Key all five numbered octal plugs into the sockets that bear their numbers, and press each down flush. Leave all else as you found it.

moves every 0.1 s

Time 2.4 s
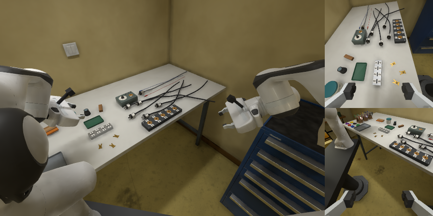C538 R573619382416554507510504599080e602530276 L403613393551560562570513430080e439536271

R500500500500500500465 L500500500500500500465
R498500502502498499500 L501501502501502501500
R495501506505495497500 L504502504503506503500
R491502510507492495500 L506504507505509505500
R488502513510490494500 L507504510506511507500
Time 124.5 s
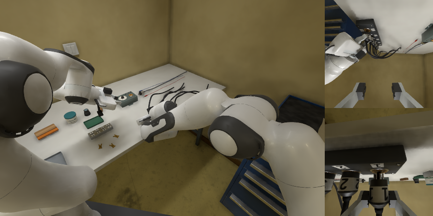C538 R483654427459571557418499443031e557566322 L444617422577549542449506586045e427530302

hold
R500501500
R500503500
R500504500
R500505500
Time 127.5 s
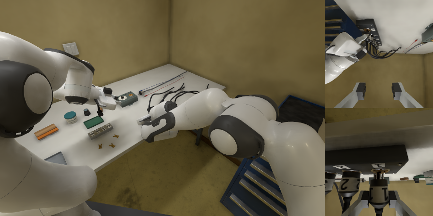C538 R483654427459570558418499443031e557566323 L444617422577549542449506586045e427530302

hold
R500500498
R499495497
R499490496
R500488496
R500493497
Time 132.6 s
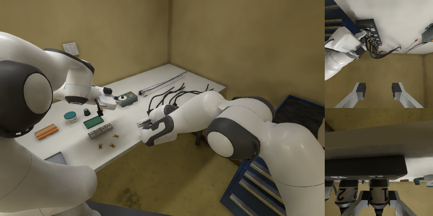C538 R483657426459570559418500443031e555568323 L444617422577549542449506586045e427530302

R500508499499499500500
R500511499497499500500
R500512498500499500500
R500512497504500500500
R500513498500500499500
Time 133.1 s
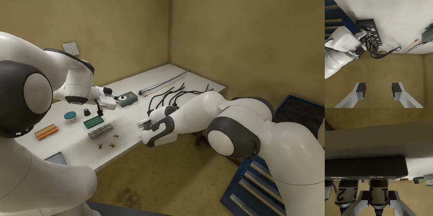C538 R483657426458567561418500443031e556569324 L444617422577549542449506586045e427530302

R500513498494499498500
R501513498497499499500
R501514497502500499500
R500514497500500499500
R500512498495500498500
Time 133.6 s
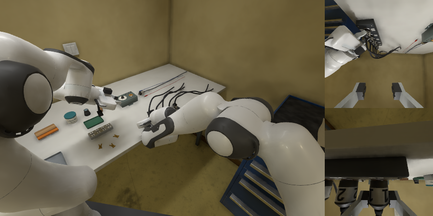C538 R483658427458567561418501443031e556569324 L444617422577549542449506586045e427530302

R500508499
R500502499498500499500
R499500499
R499498499
hold
hold
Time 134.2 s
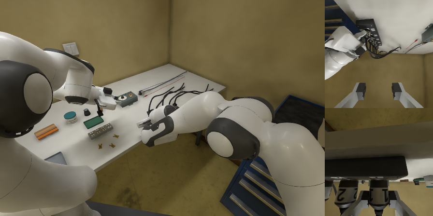C538 R483658426459570559418500443031e555568323 L444617422577549542449506586045e427530302

R499498500499500500514
hold
hold
hold
hold
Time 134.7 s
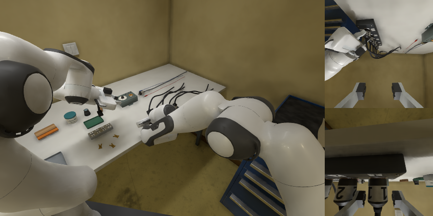C538 R483657426459570559418500443045e555568323 L444617422577549542449506586045e427530302

hold
R504495495
R509486488
R514475481
R517467476
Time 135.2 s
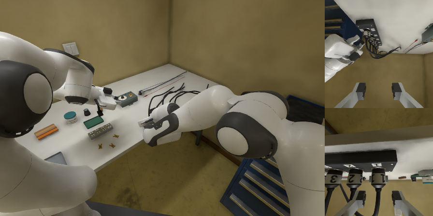C538 R487649420459570559418500443045e559561319 L444617422577549542449507586045e427530302

R518463476500500500515
R515463479
R512469484
R508476489
R505487494
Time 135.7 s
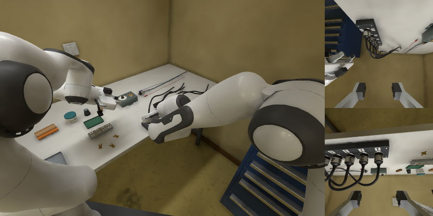C538 R494632411459569559418500443060e567546306 L444617422577549542449506586045e427530302

R502495497
hold
hold
hold
hold
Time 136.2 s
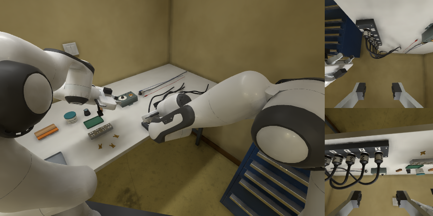C538 R494632410459570559418500443060e568545305 L444617422577549542449506586045e427530302

hold
hold
hold
hold
